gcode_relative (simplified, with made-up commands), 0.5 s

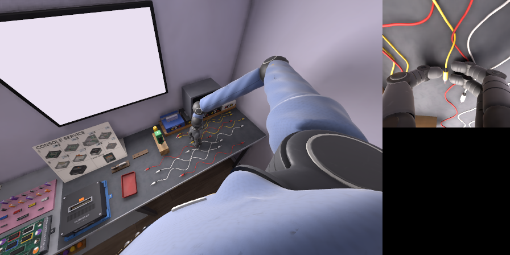R 615 -332 4, -1 10 -99, -100 -6 0, 16, tips 0 -20 158, 15 19 160, -15 18 160. Base. Head -29 52. Camera 123 -45 927, 54 -29 -79, -48 -88 0

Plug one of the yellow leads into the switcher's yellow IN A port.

G91 G1 X-0.4 Y0.4 Z2.5 A-0.1 B-0.1 C-1.3 S0.3
M100 (thumb) 0.0 6.9 -0.7
M100 (index) 0.0 -9.4 -0.3
M100 (middle) 0.0 -9.3 0.0
